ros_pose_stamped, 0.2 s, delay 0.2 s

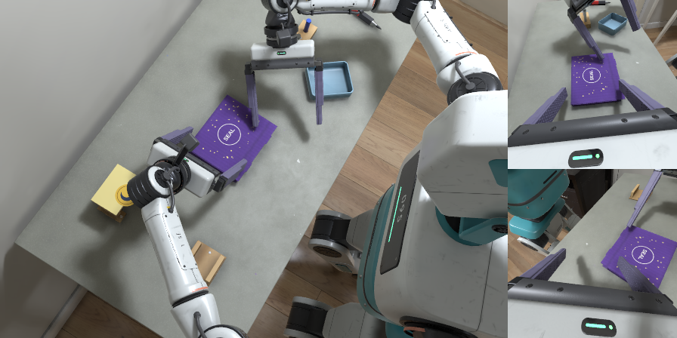R 365 -214 855, -35 63 -69, 94 26 -24, 128. L 494 -98 846, -24 -67 -70, -96 27 7, 127. Base. Camera 380 318 1940, 2 -34 -94, -95 -29 9
right_pose: {position: {x: 0.3649, y: -0.2138, z: 0.8552}, orientation: {x: -0.594, y: -0.702, z: -0.138, w: 0.368}}
right_gripper: {position: 0.1276}
left_pose: {position: {x: 0.4936, y: -0.0982, z: 0.8461}, orientation: {x: 0.568, y: -0.727, z: 0.205, w: 0.326}}
left_gripper: {position: 0.1275}
base: {forward: 0.0000, left: 0.0000, turn_left: 0.000}

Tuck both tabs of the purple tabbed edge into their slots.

right_pose: {position: {x: 0.3651, y: -0.2138, z: 0.8541}, orientation: {x: -0.595, y: -0.700, z: -0.135, w: 0.369}}
right_gripper: {position: 0.1280}
left_pose: {position: {x: 0.4843, y: -0.1159, z: 0.8284}, orientation: {x: 0.570, y: -0.727, z: 0.199, w: 0.328}}
